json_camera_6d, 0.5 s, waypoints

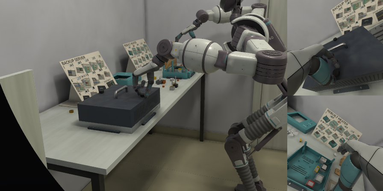R 348 -408 2380, 4 96 29, -92 -8 38, 119, tips 21 -28 143, 30 144 145, 6 145 145. L -3 -13 1451, -2 95 30, 99 6 -13, 6, tips 6 -41 153, 38 -79 154, 9 -55 88. Base. Camera 1325, -4 -96 -29
{"right": {"position": [0.348, -0.408, 2.380], "rotation": [-0.388, 0.283, -0.877, -0.921, -0.081, 0.381], "gripper": 0.119, "thumb": [0.021, -0.028, 0.143], "index": [0.030, 0.144, 0.145], "middle": [0.006, 0.145, 0.145]}, "left": {"position": [-0.003, -0.013, 1.451], "rotation": [0.142, -0.295, 0.945, 0.990, 0.058, -0.131], "gripper": 0.006, "thumb": [0.006, -0.041, 0.153], "index": [0.038, -0.079, 0.154], "middle": [0.009, -0.055, 0.088]}, "base": [0.000, 0.000, 0.000]}

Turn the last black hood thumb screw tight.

{"right": {"position": [0.348, -0.408, 2.380], "rotation": [-0.388, 0.283, -0.877, -0.921, -0.081, 0.381], "gripper": 0.119, "thumb": [0.022, -0.028, 0.143], "index": [0.030, 0.144, 0.145], "middle": [0.006, 0.144, 0.146]}, "left": {"position": [-0.003, -0.014, 1.451], "rotation": [0.143, -0.295, 0.945, 0.990, 0.058, -0.131], "gripper": 0.000, "thumb": [0.022, -0.046, 0.151], "index": [0.024, -0.074, 0.152], "middle": [0.009, -0.055, 0.087]}, "base": [0.000, 0.000, 0.000]}
